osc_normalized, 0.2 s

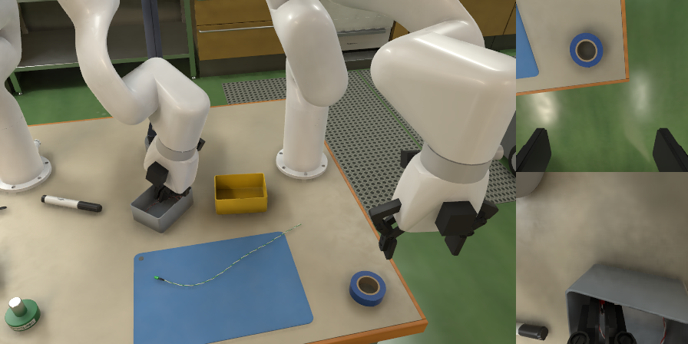R 176 9 34, -20 -30 -93, 52 78 -36, 5. L 486 418 191, 0 0 -100, 0 100 0, 89. Camera 863 149 662, -76 7 -65, 8 100 1

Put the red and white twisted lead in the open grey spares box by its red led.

[0.019, 0.011, 0.006, 0.000, 0.000, 0.000, 0.56, 0.000, 0.000, 0.000, 0.000, 0.000, 0.000, -1.00]
